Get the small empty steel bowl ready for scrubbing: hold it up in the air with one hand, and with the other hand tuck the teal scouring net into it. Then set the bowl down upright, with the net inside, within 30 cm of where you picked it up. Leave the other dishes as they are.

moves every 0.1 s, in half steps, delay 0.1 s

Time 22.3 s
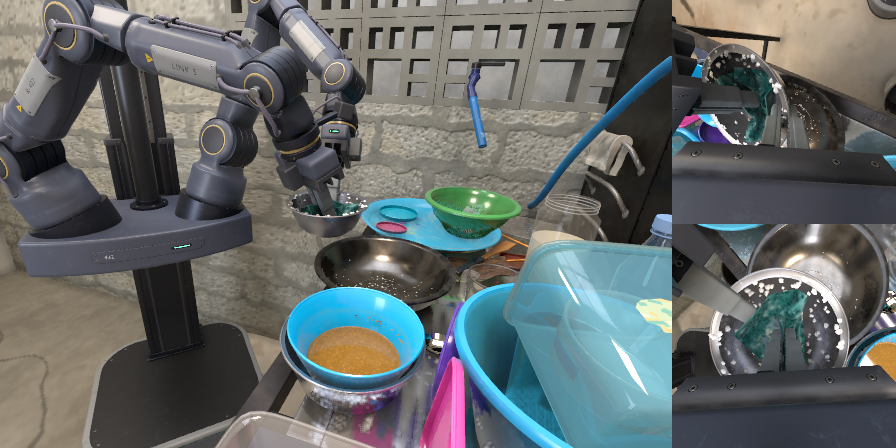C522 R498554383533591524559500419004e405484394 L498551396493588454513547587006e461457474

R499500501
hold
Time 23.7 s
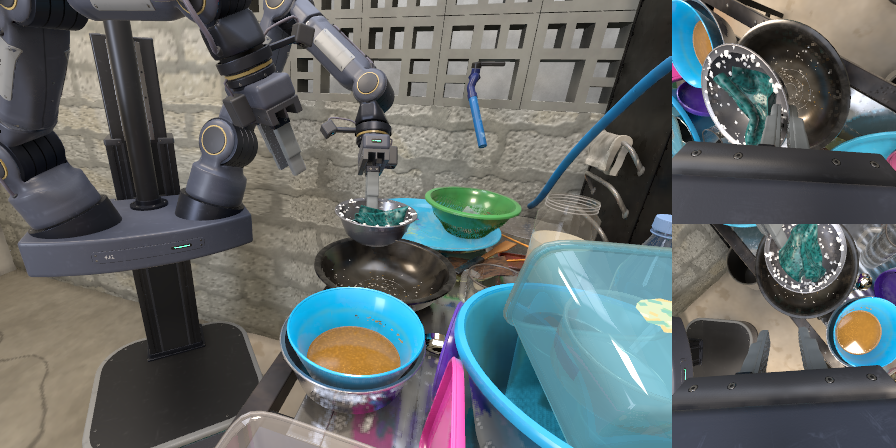C522 R480528370533591524559500419034e389471390 L523556395502588453495547588006e475462468

R482488490 L615514489499470499500
L615514489500470500500
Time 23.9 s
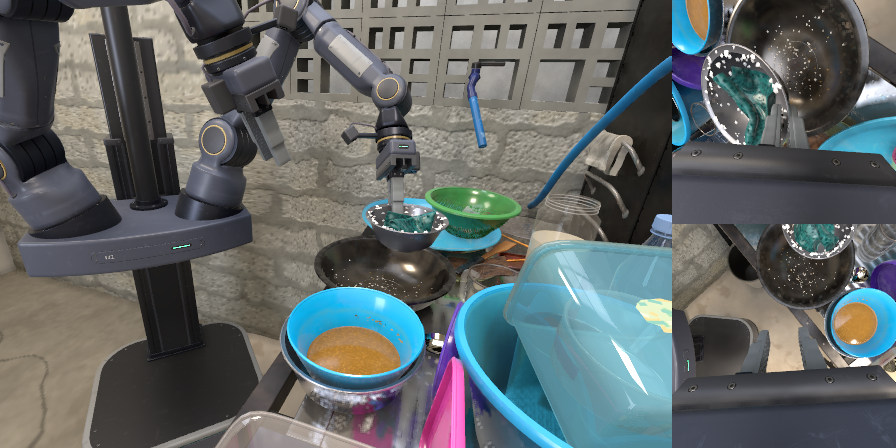C522 R478526368533591524559500419034e388470390 L535558395507588453485547587006e482466466

L612520486501468499500
L608530485500468497500
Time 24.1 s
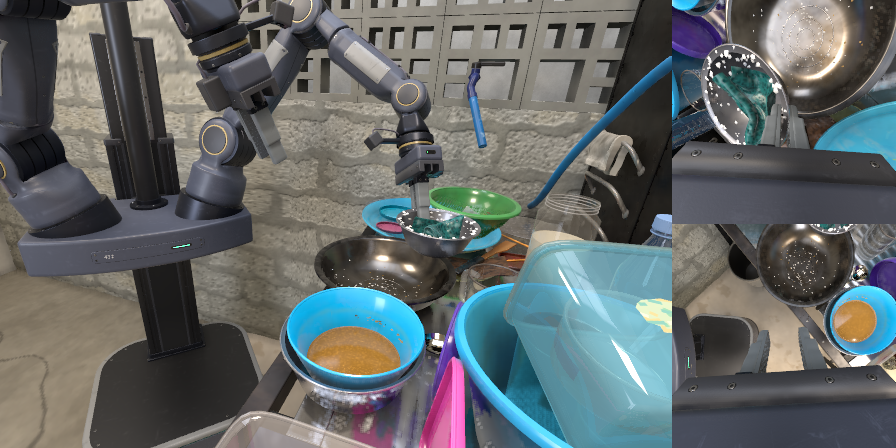C522 R477526368533591524559500419034e388470389 L547560394512588455476547585006e488470462

L588548476499468499500
R497498503 L573562469500470500500
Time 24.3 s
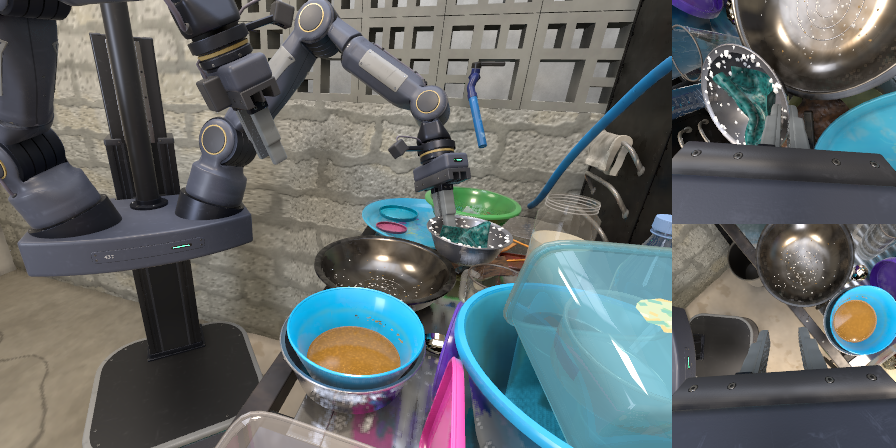C522 R477526368533591524559500419034e388470389 L558564392517588457467547582006e493476457

L553566460500476500500
L539562457499482499500
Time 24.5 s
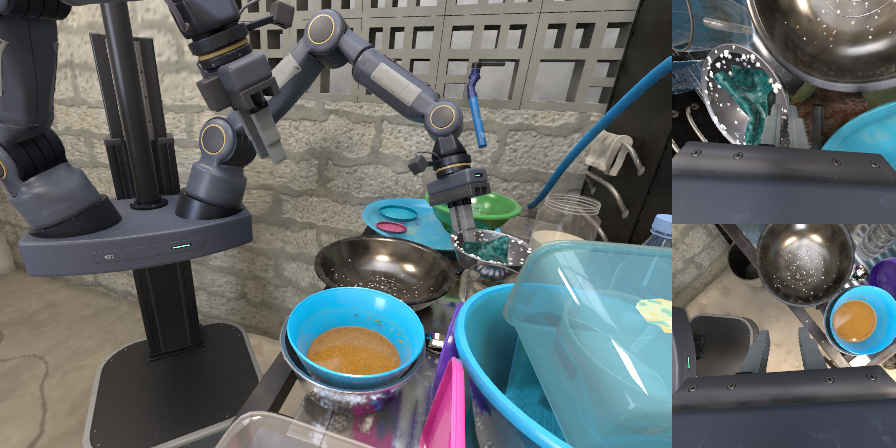C522 R477526368533591524559500419034e388469390 L565571388521589459458546578006e498482451

L525548459499488499500
L519536465500492497500
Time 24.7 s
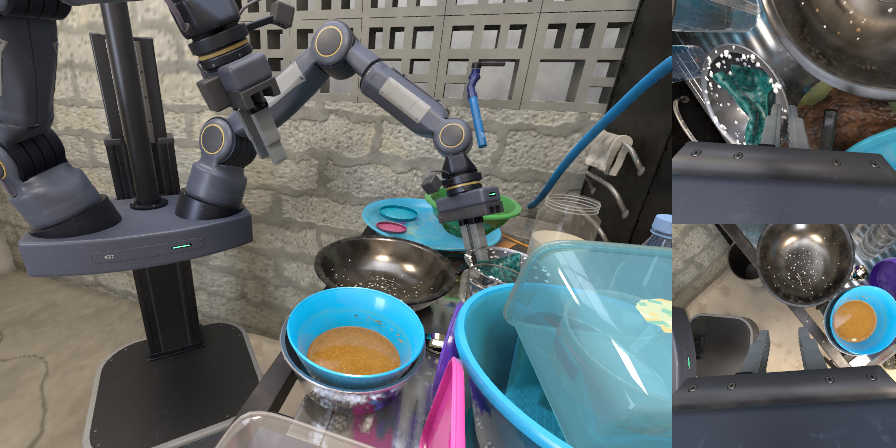C522 R477526368533591524559500419034e388469390 L569578384523589460453546575006e500487446

L510522476
L506514486499498499500
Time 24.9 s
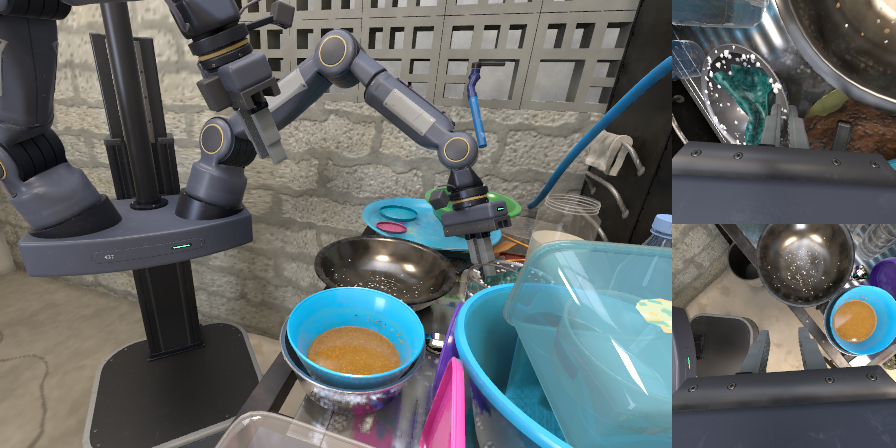C522 R477526368533591524559500419034e388469390 L571581381525589461452546575006e501489443

L502504493499498499500
hold
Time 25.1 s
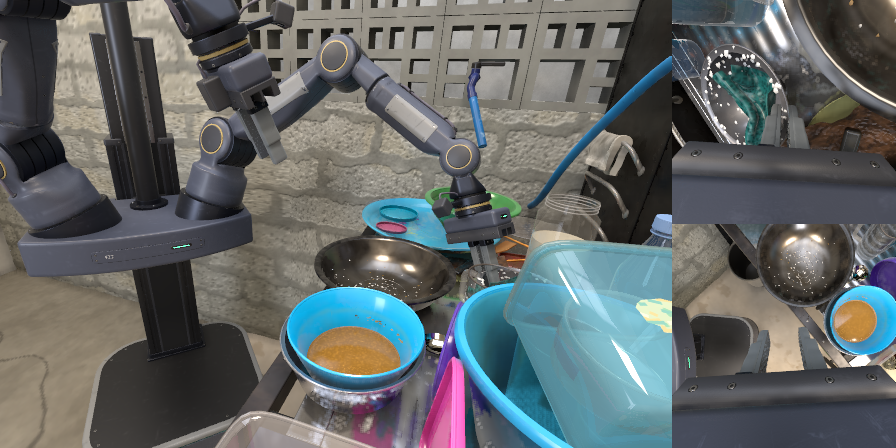C522 R477526368533591524559500419034e388469390 L572582379525588460452547574006e502490442

hold
hold
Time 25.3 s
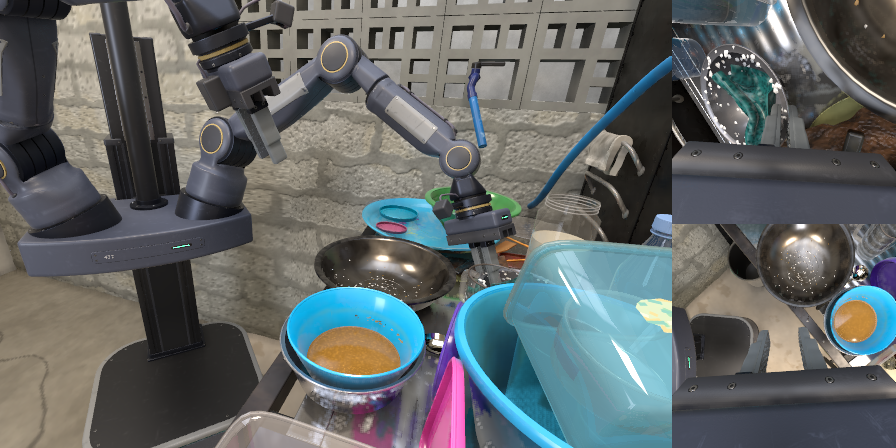C522 R477526368533591524559500419034e388469390 L572582379526588460452547574006e502490442

L496500501501500501524
hold
hold
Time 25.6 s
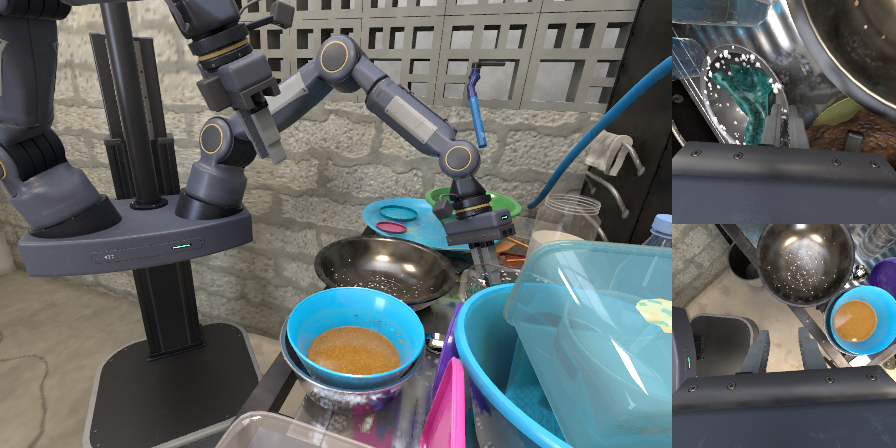C522 R477526368533591524559500419034e388470390 L572582379526588460451547574010e502490442

hold
hold
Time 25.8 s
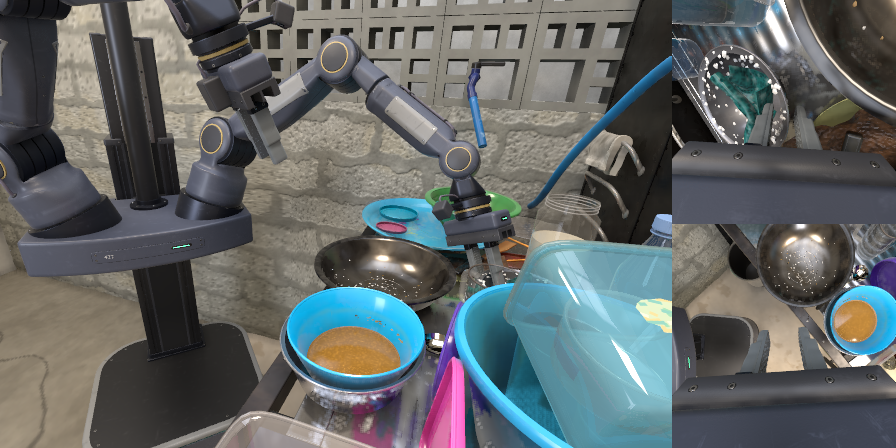C522 R477526368533591524559500419034e388470390 L571583379525588461451547574030e502490442

hold
L497490503
L493478510
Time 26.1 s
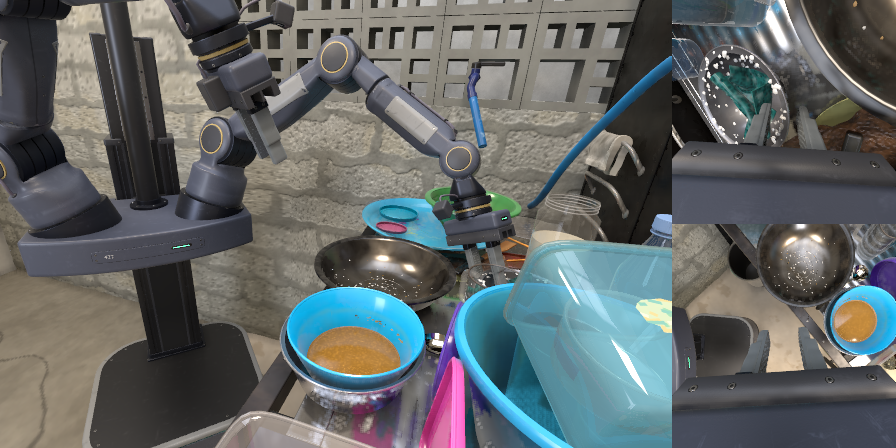C522 R477526368533591524559500419034e388469390 L571583379525588461451547574030e502490442

L487458518
L481442529
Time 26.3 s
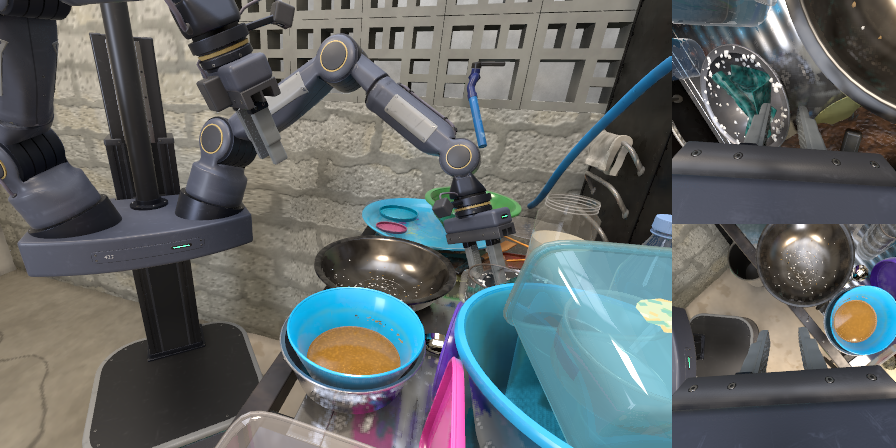C522 R477526368533591524559500419034e388469390 L571580380525589461451547574030e500487444

L474430539
L467424549
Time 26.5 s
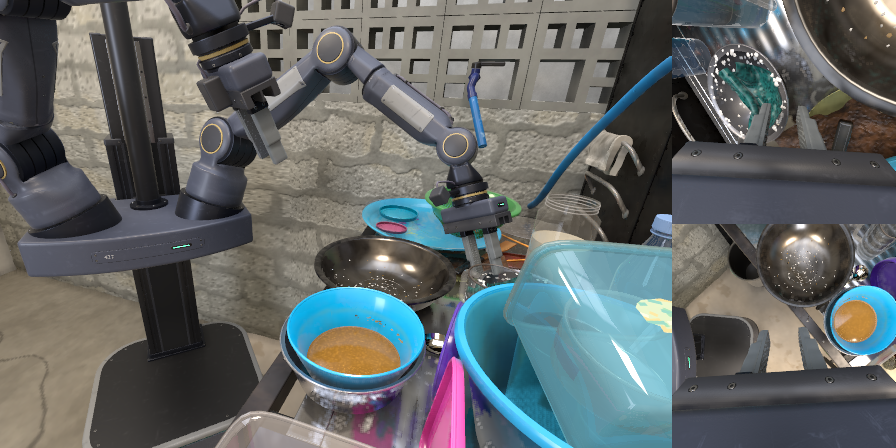C522 R477526368533591524559500419034e388469390 L569574383525588461451547574030e497482447

L461420557
L458420563
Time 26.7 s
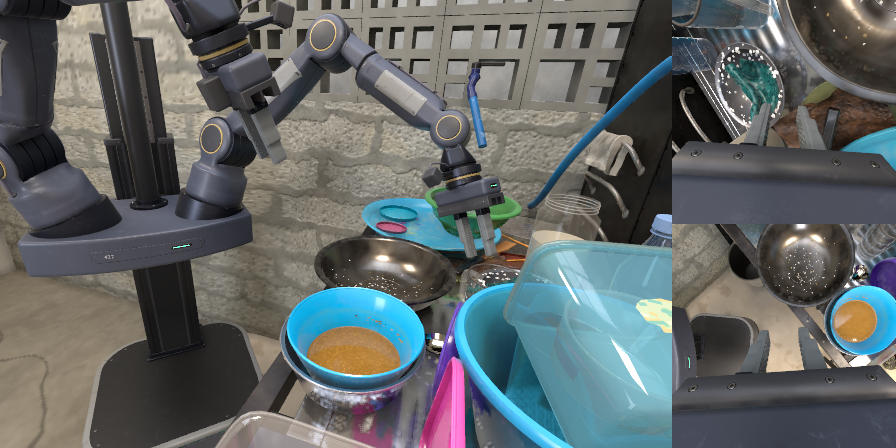C522 R477526368533591524559500419034e388470390 L565566389526588461451547574030e492475452

L462430559
L470448543
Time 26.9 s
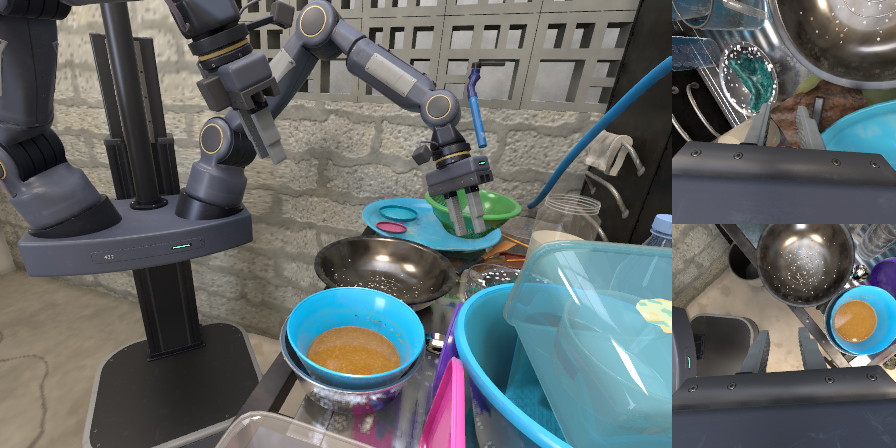C522 R477526368533591524559500419034e388470390 L561558395526588461451547574030e486470458

L481466527
L490484513
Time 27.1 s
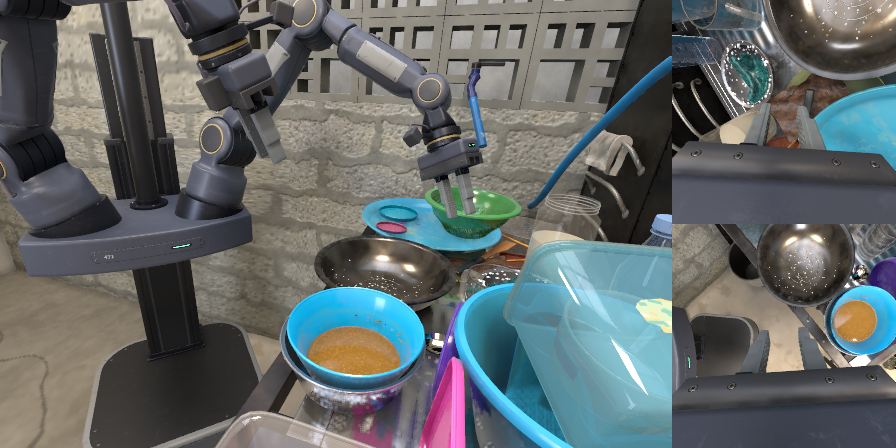C522 R477526368533591524559500419034e388470390 L559554399526588461451547574030e483467460

hold
hold
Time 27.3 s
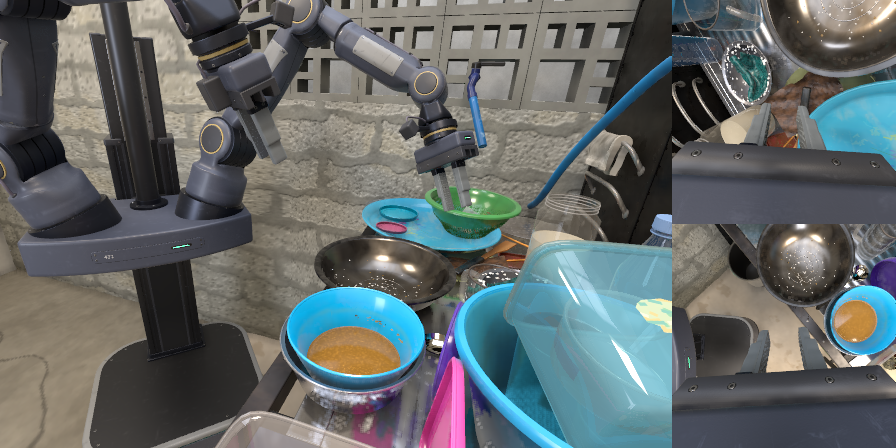C522 R477526368533591524559500419034e388470390 L558553400525588461451547574030e483467460

hold
hold
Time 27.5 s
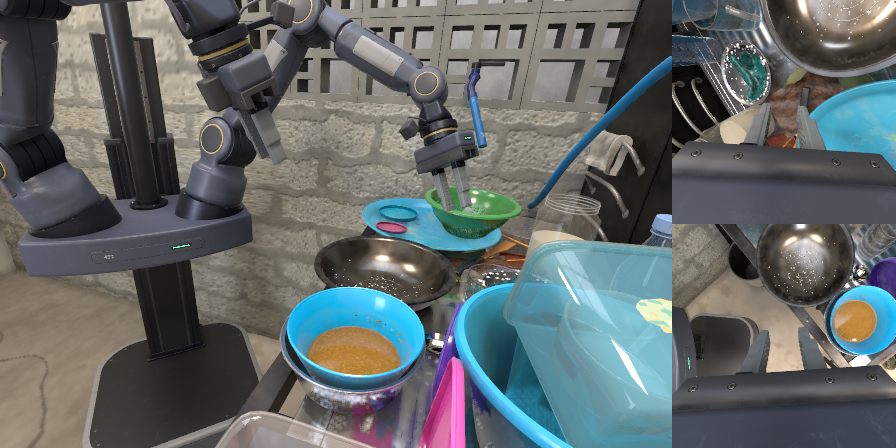C522 R477526368533591524559500419034e388470390 L558553400525588461451547574030e483467460

hold
hold
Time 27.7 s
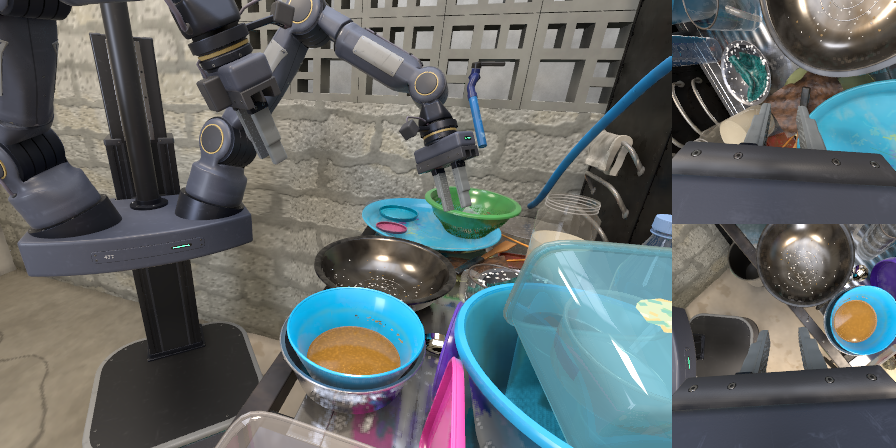C522 R477526368533591524559500419034e388470390 L558553400525588461451547574030e483467460

hold
hold
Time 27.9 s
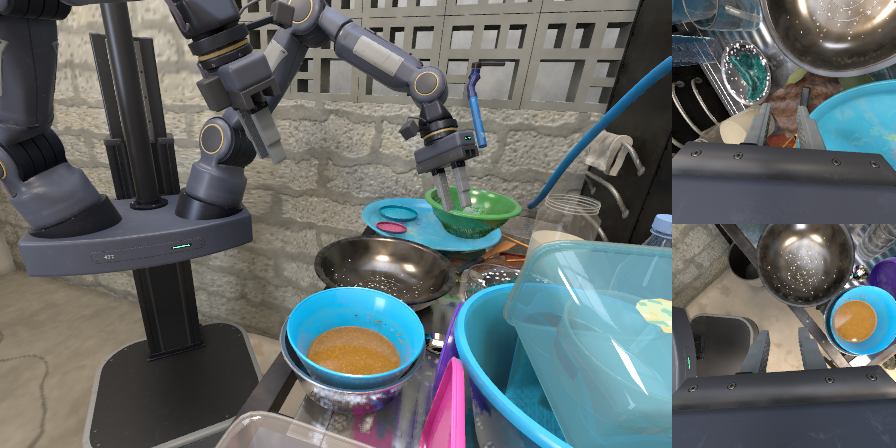C522 R477526368533591524559500419034e388470390 L558553400525588461451547574030e483467460

hold
hold
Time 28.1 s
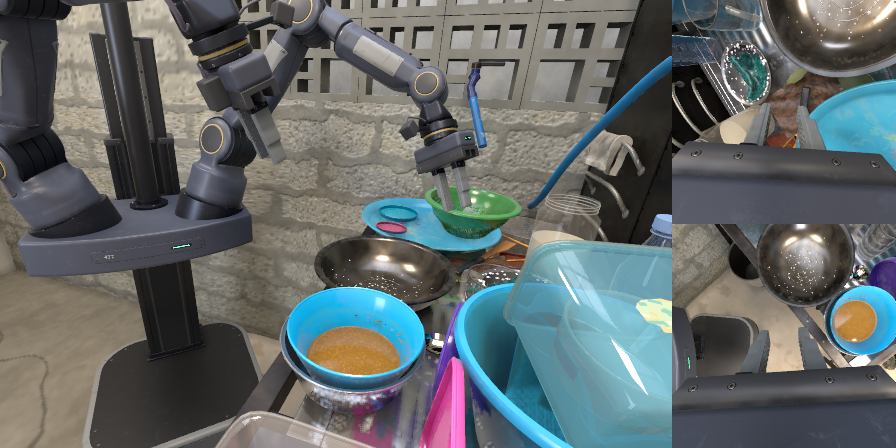C522 R477526368533591524559500419034e388470390 L558553400525588461451547574030e483467460

done
